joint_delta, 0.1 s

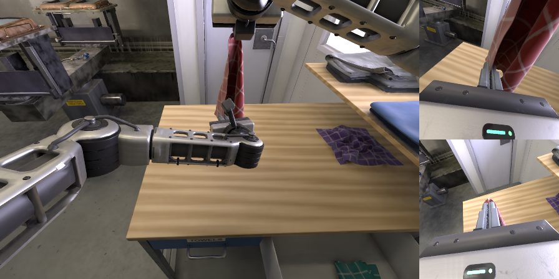R joints 98 23 -72 100 42 -94 71, 571 -66 1273, 86 -5 -50, -6 -100 0, 2. L joints 74 -1 -100 79 1 -92 -77, 581 -41 1027, 95 19 -26, 20 -98 0, 2. Torso joints 482. Base. Head 0 43. Camera 123 0 1360, 73 0 -68, 0 -100 0

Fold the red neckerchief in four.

R500501503498507503494499 L505524497536497507498498 B500500500
